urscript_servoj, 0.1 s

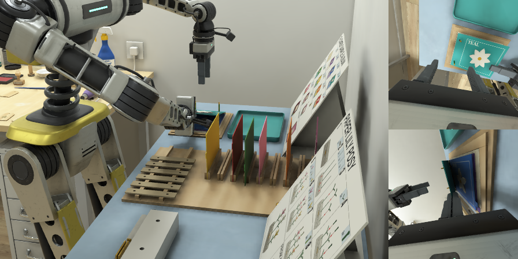R joints 57 -14 -119 73 61 10 -89, 206 314 50, -20 94 -27, 6 -27 -96, 1. L joints 91 124 -107 131 -101 78 -159, 182 458 126, 0 0 -100, 21 -98 0, 70. Torso joints 460. Base. Camera 853 -1041 585, -40 84 -36, 91 42 -1
servoj([0.9977, -0.2412, -2.0842, 1.2769, 1.0672, 0.1799, -1.5515]) # right
rq_move(253) # right
servoj([1.5818, 2.1570, -1.8631, 2.2890, -1.7676, 1.3627, -2.7811]) # left
rq_move(92) # left
set_torso([0.460])
set_base([0.000, 0.000, 0.0000])

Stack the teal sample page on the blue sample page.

servoj([1.0019, -0.2421, -2.0833, 1.2803, 1.0709, 0.1706, -1.5471]) # right
rq_move(160) # right
rq_move(185) # left
set_base([0.000, 0.000, 0.0001])
